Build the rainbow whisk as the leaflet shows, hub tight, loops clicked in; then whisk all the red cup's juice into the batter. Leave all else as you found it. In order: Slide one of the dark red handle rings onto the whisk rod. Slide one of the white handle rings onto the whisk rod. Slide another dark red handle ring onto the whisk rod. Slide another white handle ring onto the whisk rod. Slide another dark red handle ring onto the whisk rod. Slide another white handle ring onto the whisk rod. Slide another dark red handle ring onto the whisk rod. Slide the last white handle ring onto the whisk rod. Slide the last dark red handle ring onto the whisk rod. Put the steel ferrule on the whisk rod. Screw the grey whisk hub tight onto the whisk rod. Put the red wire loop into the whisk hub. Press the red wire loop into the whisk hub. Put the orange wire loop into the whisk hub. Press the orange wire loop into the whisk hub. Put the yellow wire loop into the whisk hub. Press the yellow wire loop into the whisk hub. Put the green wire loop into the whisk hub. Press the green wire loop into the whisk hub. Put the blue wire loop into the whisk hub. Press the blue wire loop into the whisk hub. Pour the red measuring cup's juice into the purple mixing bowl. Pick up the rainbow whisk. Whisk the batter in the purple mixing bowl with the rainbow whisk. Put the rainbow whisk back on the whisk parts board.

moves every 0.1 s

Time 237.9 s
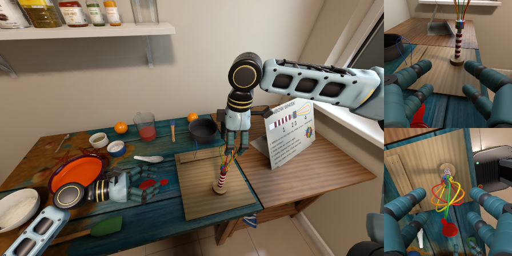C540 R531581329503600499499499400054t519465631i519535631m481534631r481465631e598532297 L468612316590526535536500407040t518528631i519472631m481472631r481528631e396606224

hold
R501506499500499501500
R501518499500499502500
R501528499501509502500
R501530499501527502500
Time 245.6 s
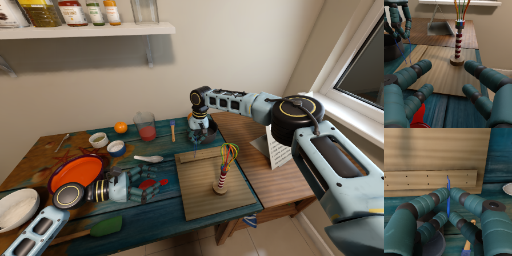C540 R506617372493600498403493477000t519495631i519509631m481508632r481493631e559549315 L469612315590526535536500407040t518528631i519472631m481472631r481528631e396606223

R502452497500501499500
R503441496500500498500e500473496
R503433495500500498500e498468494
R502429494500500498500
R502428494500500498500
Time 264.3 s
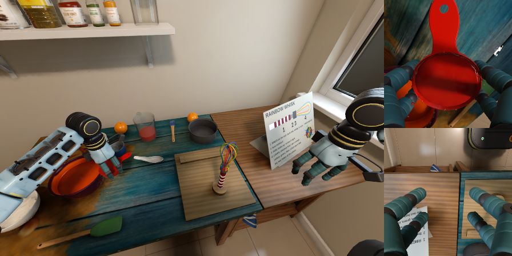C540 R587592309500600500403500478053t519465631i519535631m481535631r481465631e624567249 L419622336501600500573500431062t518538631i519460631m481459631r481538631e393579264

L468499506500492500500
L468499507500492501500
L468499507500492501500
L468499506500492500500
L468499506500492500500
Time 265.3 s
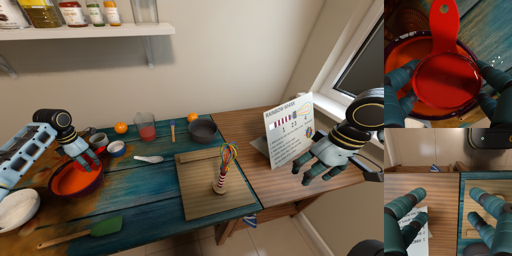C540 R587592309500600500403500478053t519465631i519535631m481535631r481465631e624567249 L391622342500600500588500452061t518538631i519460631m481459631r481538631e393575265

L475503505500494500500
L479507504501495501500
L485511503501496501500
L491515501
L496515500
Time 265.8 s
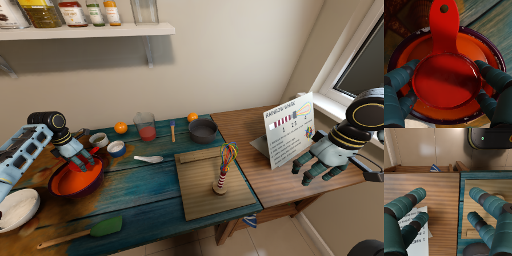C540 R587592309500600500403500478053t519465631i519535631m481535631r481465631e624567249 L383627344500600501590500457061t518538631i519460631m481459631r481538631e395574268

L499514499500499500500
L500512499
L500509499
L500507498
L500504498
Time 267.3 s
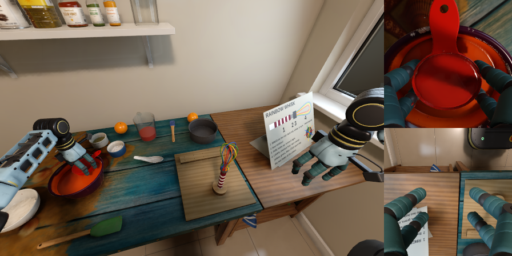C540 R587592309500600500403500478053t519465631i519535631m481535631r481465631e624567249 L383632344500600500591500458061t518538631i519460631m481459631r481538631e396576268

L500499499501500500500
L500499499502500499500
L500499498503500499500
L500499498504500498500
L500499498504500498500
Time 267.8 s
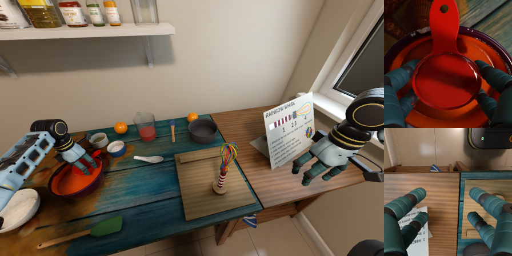C540 R587592309500600500403500478053t519465631i519535631m481535631r481465631e624567249 L383632344502600504591500458061t518538631i519460631m481459631r481538631e395577266

L500499498504500498500e493499494
L501498499504500498500
hold
L500499499503500498500
L500499498504500498500
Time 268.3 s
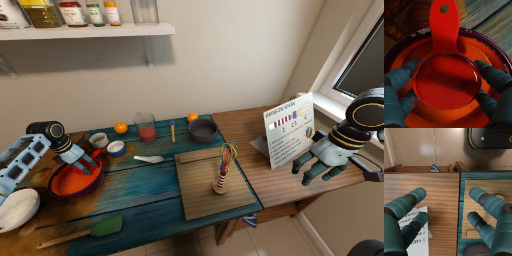C540 R587592309500600500403500478053t519465631i519535631m481535631r481465631e624567249 L383632344504599509591500458061t518538631i519460631m481459631r481538631e392577264

L500499498505500498500
L500499498506500497500
L499500498506500497500
L500499498506500497500
L500499499507500497500
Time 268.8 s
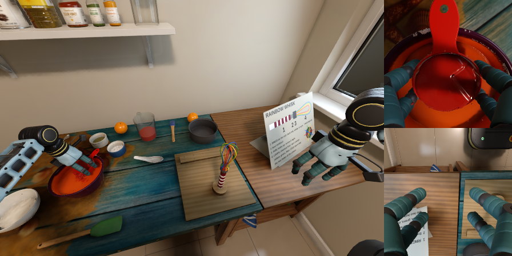C540 R587592309500600500403500478053t519465631i519535631m481535631r481465631e624567249 L383632344508598518591500458061t518538631i519460631m481459631r481538631e389579259

L500499499507500497500
L499500498507500497500
L500499498506500497500
L500499498506500497500
L500498498506500497500
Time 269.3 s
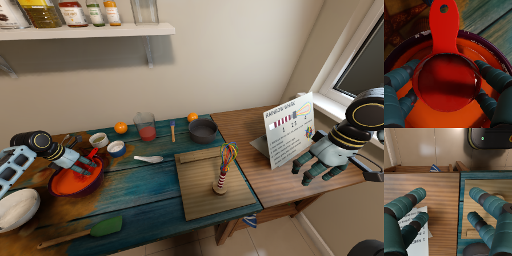C540 R587592309500600500403500478053t519465631i519535631m481535631r481465631e624567249 L384632344513595528591500458061t518538631i519460631m481459631r481538631e386580254

L500499498507500497500
L499499498507500497500
L499499498507500497500
L499500498506500497500
L499499498506500497500
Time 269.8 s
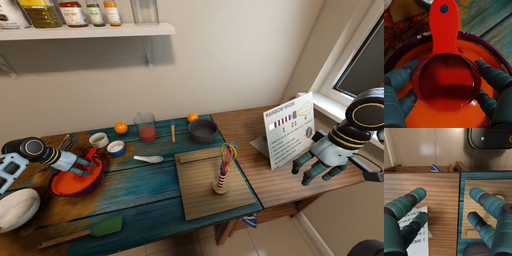C540 R587591309500600500403500478053t519465631i519535631m481535631r481465631e624567249 L383632344517591537591500458061t518538631i519460631m481459631r481538631e384582248

L500498498506500497500
L500497497508500497500
L500497497509500496500
L499497497509500495500
L499496497509500495500
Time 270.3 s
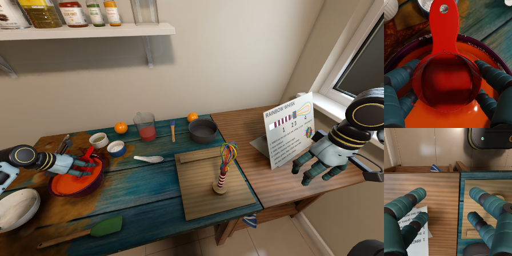C540 R587591309500600500403500478053t519465631i519535631m481535631r481465631e624567249 L383631344522585548591500458061t518538631i519460631m481459631r481538631e382583242

L499496497509500496500
L499496497510500496500
L499497497510500496500
L499496497510500496500
L499497497509500496500
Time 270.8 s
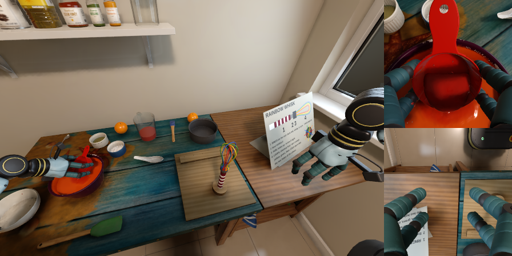C540 R587592309500600500403500478053t519465631i519535631m481535631r481465631e624567249 L383629343527575560591500458061t518538631i519460631m481459631r481538631e381584236

L500497497509500495500
L499497497509500495500
L499497496509500496500
L499496496510500496500
L499496496510500496500
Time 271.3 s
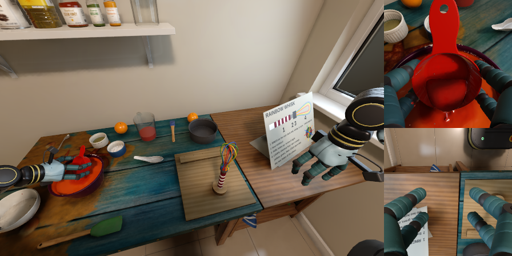C540 R587592309500600500403500478053t519465631i519535631m481535631r481465631e624567249 L383628342532564569591500458061t518538631i519460631m481459631r481538631e380585230

L499497497510500495500
L499497497509500495500
L499497496511500495500
L499497495512500495500
L498497495513500494500
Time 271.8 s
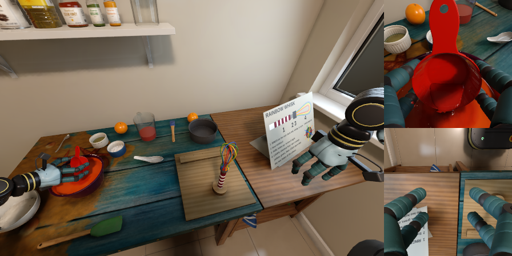C540 R587592309500600500403500478053t519465631i519535631m481535631r481465631e624567250 L382627341537550579591500458061t518538631i519460631m481459631r481538631e382588225

L498497495514500494500
L498497495514500494500e511517492
L498498495514500494500
L498498494514500493500
L498498494514500493500
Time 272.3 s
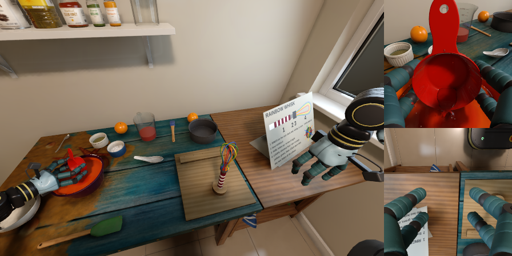C540 R587592309500600500403500478053t519465631i519535631m481535631r481465631e624567250 L381625339541528587591500458061t518538631i519460631m481459631r481538631e387596222

L498498494514499494500
L498496494514499494500
L498493494514500494500
L498490495513500494500
L499491496510500495500
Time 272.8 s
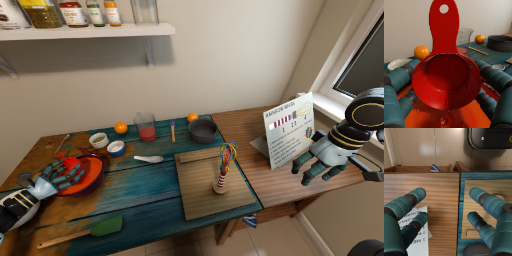C540 R587592309500600500403500478053t519465631i519535631m481535631r481465631e624567250 L380622337542506591591500458061t518538631i519460631m481459631r481538631e394604222

L499494497
L500496498503500499500
L500497499502500499500
L500497499502500499500
L500497499502500499500
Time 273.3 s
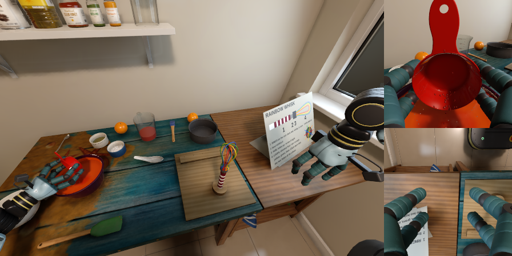C540 R587592309500600500403500478053t519465631i519535631m481535631r481465631e624567250 L380620337542501591591500458061t518538631i519460631m481459631r481538631e396606223

hold
hold
hold
hold
L502504503488500506500
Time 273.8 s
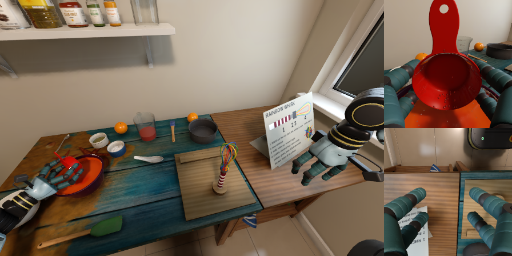C540 R587592309500600500403500478053t519465631i519535631m481535631r481465631e624567250 L380620337542501591591500458061t518538631i519460631m481459631r481538631e396606223

L504508507476501511500
L506510510467501516500
L506510510464500517500
L505507509463500518500
L503503507462499518500
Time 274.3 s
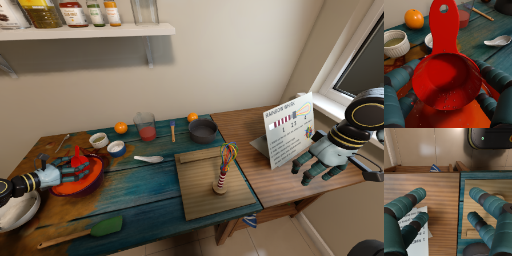C540 R587592309500600500403500478053t519465631i519535631m481535631r481465631e624567250 L383626342537553576590500456061t518538631i519460631m481459631r481538631e382589225

L501498506462499518500
L499494505462499518500
L501491505462499518500
L504489505462500519500
L512488504463502519500
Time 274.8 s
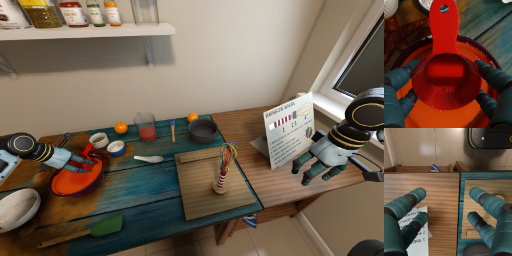C540 R587591309500600500403500478053t519465631i519535631m481535631r481465631e624567249 L383625343516593532590500457061t518538631i519460631m481459631r481538631e382579246

L523488501465505518500
L539490496473509514500
L552493491482512510500
L562497486491515505500
L567499484496517502500e506507504
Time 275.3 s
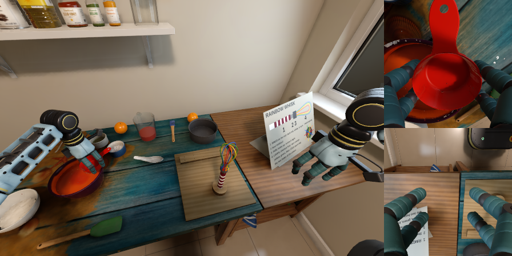C540 R587592309500600500403500478053t519465631i519535631m481535631r481465631e624567249 L402622340499600501583502444061t518538631i519460631m481459631r481538631e391575264

L569500483498519499500e506508503
L570501483499519498500e508508505
L570501483499519498500
L570502482499518498500
L570504482499519498500
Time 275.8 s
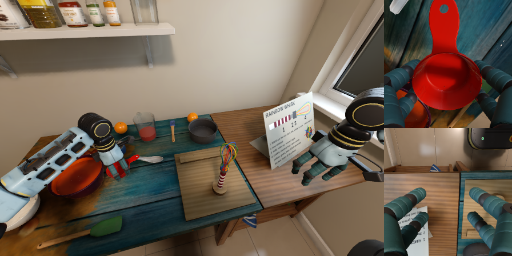C540 R587592309500600500403500478053t519465631i519535631m481535631r481465631e624567249 L431622333498600500564501423061t518538631i519460631m481459631r481538631e395579266

L567510482499518498500
L556526485499517498500
L543543489500514498500
L527553493500511499500
L515555495500508499500
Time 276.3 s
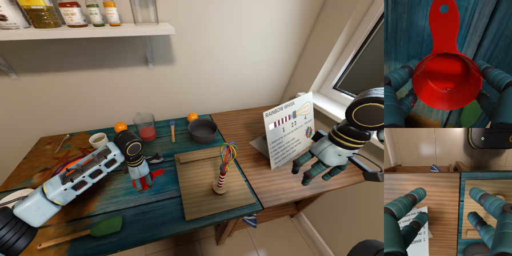C540 R586592309500600500403500478053t519465631i519535631m481535631r481465631e624567249 L452637328499600500546500411061t518538631i519460631m481459631r481538631e403586269

L506546496500505499500
L503534497e504509497
L501523498
L500516499
L499510499
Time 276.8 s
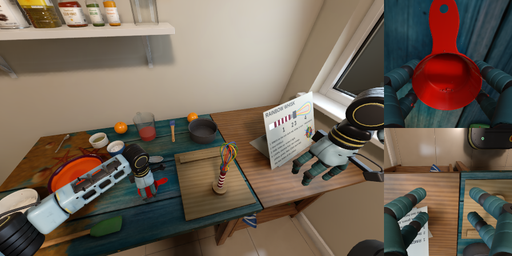C540 R587591309500600500403500478053t519465631i519535631m481535631r481465631e624567249 L453650327500600500543500410061t518538631i519460631m481459631r481538631e406591268

L499504499
hold
hold
Lt500492499i500511499m500512499r500488499
L499497499t500497500i500504500m500504500r500496500
